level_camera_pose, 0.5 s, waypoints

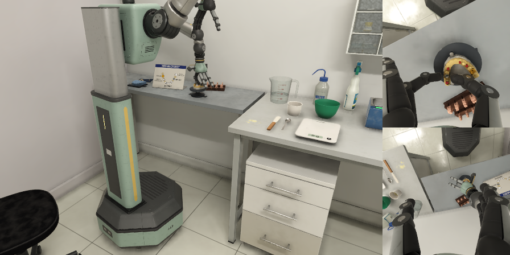R 85 122 1574, 1 100 0, -75 1 66, 126, tips 0 -75 145, 23 74 147, 0 74 147, -23 74 147. L 52 485 1721, 2 100 -4, -53 5 85, 15, tips 0 17 129, 23 -100 131, 0 -15 131, -23 -102 129. Base. Camera 1350, -1 41 91, 100 1 0
R521531644501600500425501566126t500500500i500500500m500500500r500500500 L513621680502600496447505585015t500500500i500500500m500500500r500500500 B500500500

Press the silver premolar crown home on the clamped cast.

L513619680502600496447505585015i500498498
